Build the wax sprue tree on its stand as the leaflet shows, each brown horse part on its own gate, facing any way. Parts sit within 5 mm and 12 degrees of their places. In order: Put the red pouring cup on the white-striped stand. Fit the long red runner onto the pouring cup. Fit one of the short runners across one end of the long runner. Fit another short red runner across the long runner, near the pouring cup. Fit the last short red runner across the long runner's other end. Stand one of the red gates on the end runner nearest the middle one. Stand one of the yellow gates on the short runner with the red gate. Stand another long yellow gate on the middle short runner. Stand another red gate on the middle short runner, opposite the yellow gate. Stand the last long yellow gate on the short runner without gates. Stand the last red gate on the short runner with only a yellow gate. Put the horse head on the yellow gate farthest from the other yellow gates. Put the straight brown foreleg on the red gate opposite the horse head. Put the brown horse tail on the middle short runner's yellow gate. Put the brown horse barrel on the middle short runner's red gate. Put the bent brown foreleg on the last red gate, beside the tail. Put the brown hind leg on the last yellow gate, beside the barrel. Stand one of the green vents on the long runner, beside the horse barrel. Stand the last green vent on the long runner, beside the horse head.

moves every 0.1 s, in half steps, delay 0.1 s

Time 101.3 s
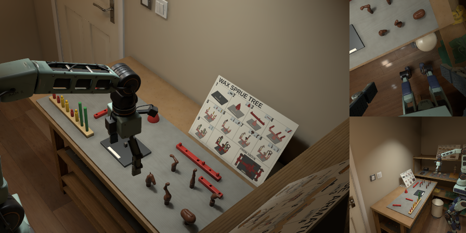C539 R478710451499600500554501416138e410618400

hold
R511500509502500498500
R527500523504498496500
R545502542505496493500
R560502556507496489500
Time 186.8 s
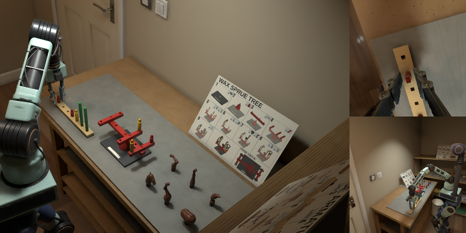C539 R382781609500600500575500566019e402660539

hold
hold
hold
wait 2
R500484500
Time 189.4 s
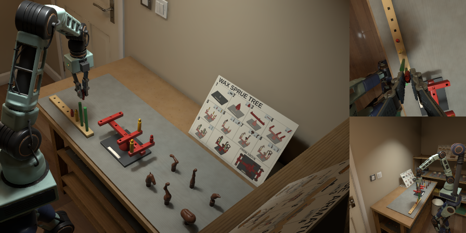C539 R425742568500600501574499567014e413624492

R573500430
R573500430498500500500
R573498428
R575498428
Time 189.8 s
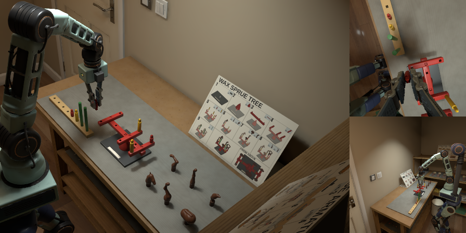C539 R441741552499600501574500567014e413622483

R575500430
R571508430
R566518437498500498500
R553536450
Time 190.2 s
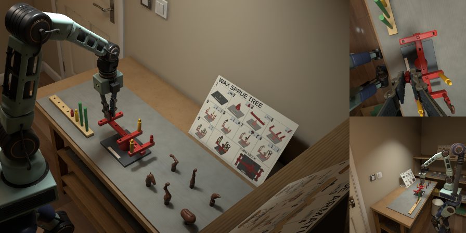C539 R459743535499600501574500567014e415621479

R535552466
R518550484
R506536495
R500520498
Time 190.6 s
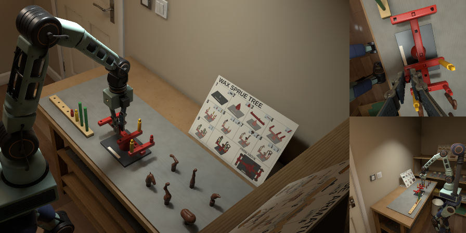C539 R464753530500600500574500567014e421623481

hold
hold
hold
R502510498
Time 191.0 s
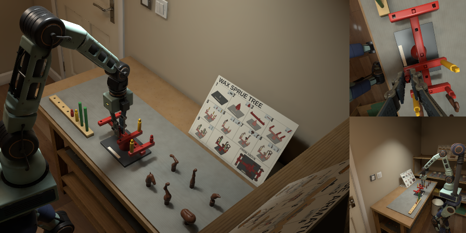C539 R464754530500600500574500567014e422624481

R504518498e507506511
R504522498e507506513
R500520500
R498520500
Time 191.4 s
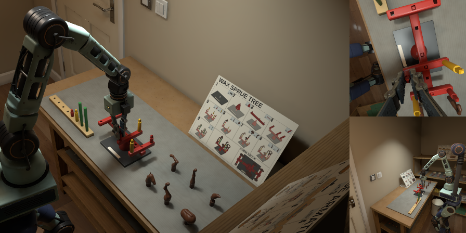C539 R464758530500600500574500567014e424625484

R498520502
hold
R500506502
hold
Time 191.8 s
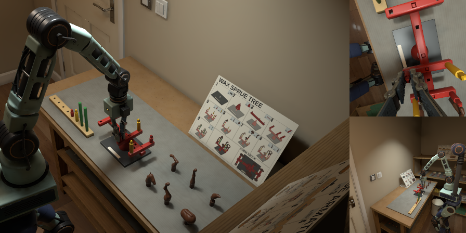C539 R464760530500600500574500567014e425626485

hold
R500500502
R500494502500500500510
R500494502500500500509
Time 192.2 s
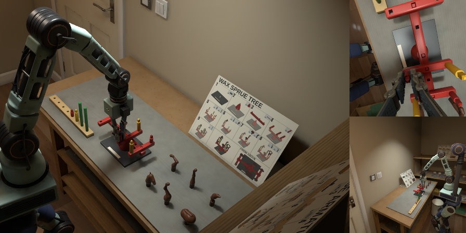C539 R464760530500600500575500567015e425625485

hold
hold
hold
hold
R500500500500500500504
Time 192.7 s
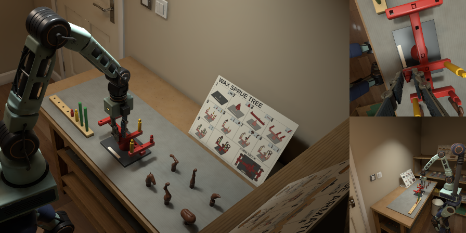C539 R464760530500600500574500567023e424625485

hold
hold
hold
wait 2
R500482500
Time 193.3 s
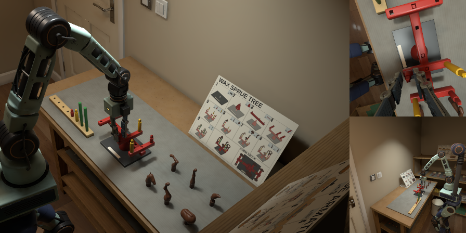C539 R464760530500600500574500567027e424625485

R498460500
R498440500
R494432505
R472444525
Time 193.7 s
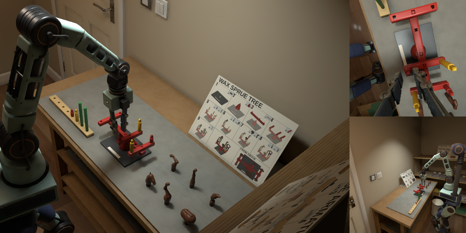C539 R463748531501600500574499567027e417622480

R449462546
R432482559
R427494566500500502503
R421498569
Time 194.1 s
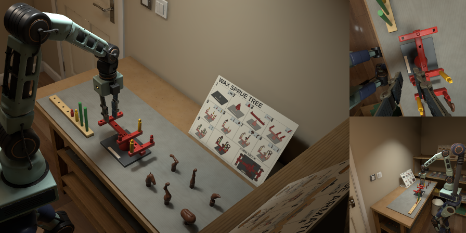C539 R450742543500600500574500567029e413621481

R421498569
R423498569
R423498569
R423498569502500500500
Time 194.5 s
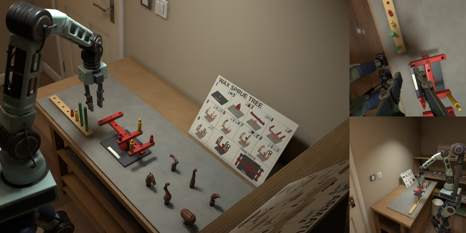C539 R433742558500600499574501567030e412623488

R423498569
R425504566
R428514562
R441536552502502502500
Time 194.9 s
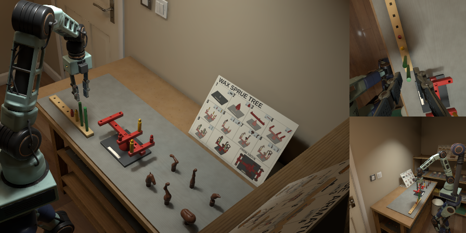C539 R414744574500600499575500567030e412626498

R458556539
R476568521
R489566509
R498556502
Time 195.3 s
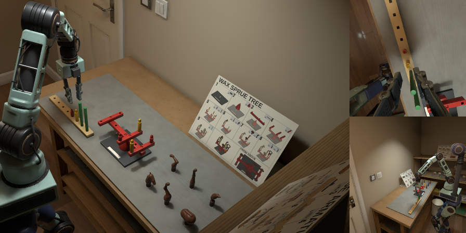C539 R409758578500600500575500566030e413632509

R500538500
R500520498
R502506500
R502500500
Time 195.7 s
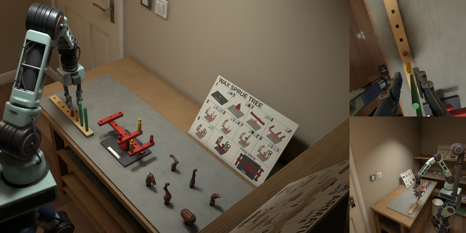C539 R409762578500600500575500566030e414634511

hold
R500502500
R500514502
R500530502
R500542502
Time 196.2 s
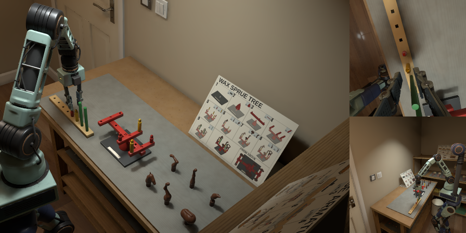C539 R410765578500600500575500566030e415635513

R500548502
R500544500
R500536500
R500524500
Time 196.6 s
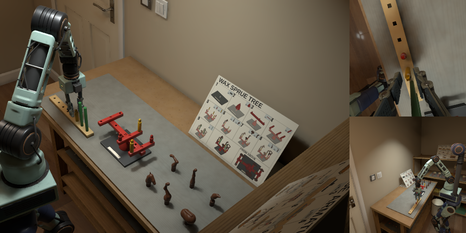C539 R410775578500600500575500566030e416640519

R500516500
R500508500
hold
hold
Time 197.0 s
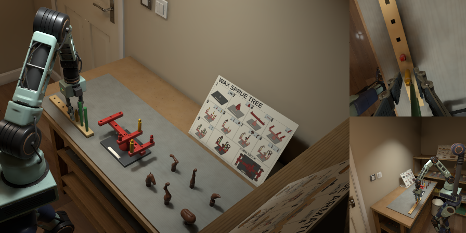C539 R410777578500600500575500566030e416641520

R500500500500498500470
hold
hold
hold
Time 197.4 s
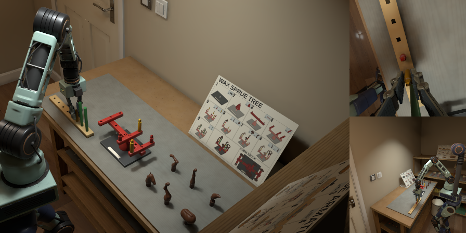C539 R410777578500600500575500567014e416641520

hold
hold
R500482500
R500460500
R500440498
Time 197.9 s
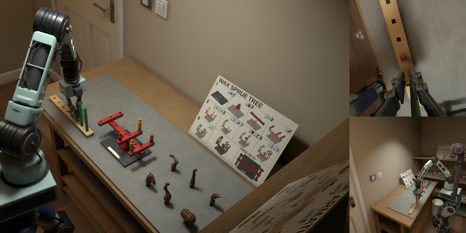C539 R410773578500600500575500567014e415639517

R502428498
R502424500
R504422500
R516420498498502500500
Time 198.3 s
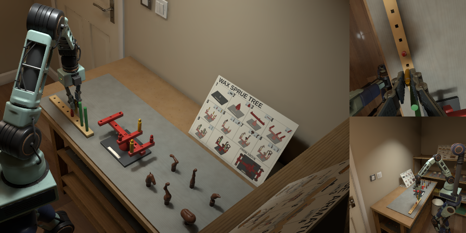C539 R410759578500600501574500567014e414632508

R532424497
R560444494
R582466491
R597490490
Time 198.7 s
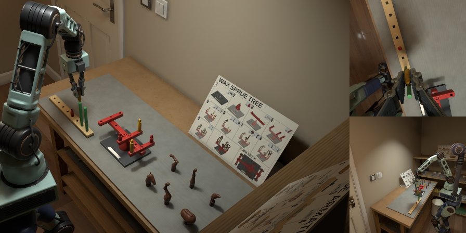C539 R422743577500600500575500566014e416629501

R607506489
R607516489
R601516487500502498500
R595514488
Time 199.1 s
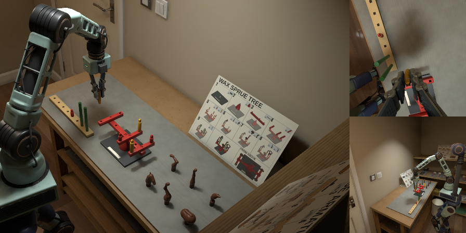C539 R442745574499600500575501566014e424631501

R582514491
R560516494
R534518496
R516512498
